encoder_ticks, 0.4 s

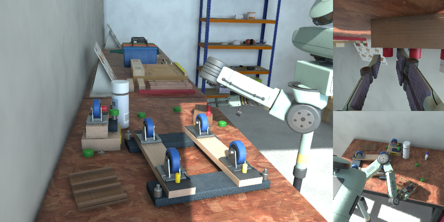R joints 32 110 107 130 -36 -115 -127, 412 -489 73, 83 -50 -24, 51 86 0, 30. Torso joints 616. Base. Camera 863 976 513, -14 -94 -31, -99 14 3
2413,3300,3261,3526,1633,739,604,30,616,0,0,2048

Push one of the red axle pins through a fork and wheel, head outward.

2412,3301,3260,3526,1633,739,604,0,616,0,0,2048
